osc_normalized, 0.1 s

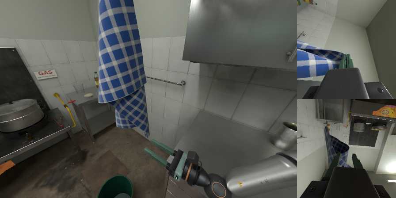R 395 -40 1068, 66 75 -2, -75 66 0, 37. L 495 53 1712, 98 13 17, -20 36 91, 2. Head -5 28. Camera 131 -8 1428, 88 -8 -47, -9 -100 0

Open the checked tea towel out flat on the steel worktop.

[-0.001, -0.006, 0.000, 0.000, 0.000, 0.000, 0.07, 0.000, 0.000, 0.000, 0.000, 0.000, 0.000, 0.99, 0.000, 0.000]
